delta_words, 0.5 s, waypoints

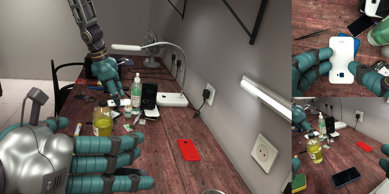R -99 312 403, 42 33 85, 90 0 -45, 192, tips 0 -112 232, 37 109 235, 0 109 235, -37 165 206. L -115 486 983, 32 94 13, 27 4 -96, 37, tips 0 33 231, 37 -29 234, 0 -33 235, -37 -136 227. Camera 525, 4 43 90, 100 -9 0

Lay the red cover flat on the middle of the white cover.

R right 79 down 25 away 55 tipnear 6 cw 12 tipleft 8 close 34t500515500i500478500m500478500r500500500 L up 6 tipaway 0 open 21t500511501i500488501m500490500r500472480
